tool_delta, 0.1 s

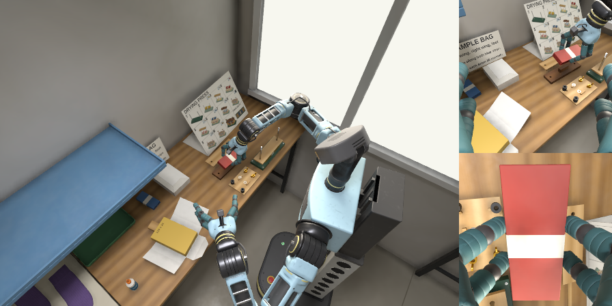R -8 1041 800, -36 93 5, -71 -31 64, 45, tips 19 -30 130, 19 31 131, -19 31 131, -19 -30 131. L -54 828 431, -22 32 92, 97 1 23, 112, tips 19 66 131, 19 -66 131, -19 -66 131, -19 66 131. Base. Camera 1231, -1 78 62, 100 1 0

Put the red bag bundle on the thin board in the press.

R434492479501493498485t500509498i500485496m500485496r500514497 L500500500500500500500 B500500500
